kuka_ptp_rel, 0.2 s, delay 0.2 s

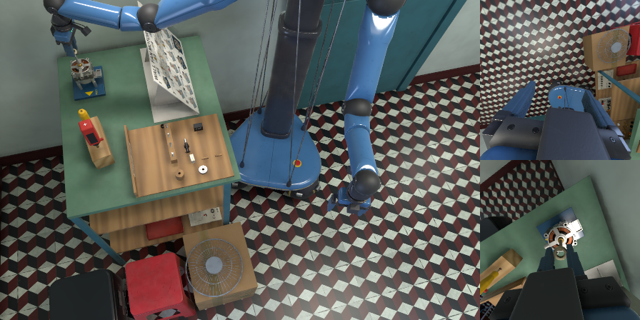R joints 84 53 50 0 -97 0, 145 -866 210, 1 -10 -99, -100 -9 0, 27. L joints 2 28 81 0 -109 -2, 595 231 130, 0 0 -100, 0 -100 0, 94. Torso joints 742. Base. Camera 1103 -108 1356, -46 -3 -89, -15 99 4

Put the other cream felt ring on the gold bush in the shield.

R: PTP_REL {A1 0.22, A2 -0.36, A3 -2.83, A4 0.55, A5 3.24, A6 -0.64}
R: GRIP(25.8)
